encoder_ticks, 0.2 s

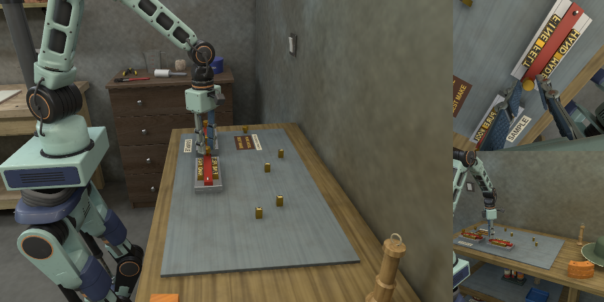R joints 27 20 32 116 -15 47 56, 446 8 83, 0 0 -100, -66 -75 0, 32. Torso joints 416. Base. Camera 460 -930 517, 5 90 -44, 100 -7 -3
2350,2280,2414,3373,1881,2586,2680,32,416,0,0,2048

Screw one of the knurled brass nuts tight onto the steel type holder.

2417,2298,2498,3374,1832,2592,2395,32,416,0,0,2048
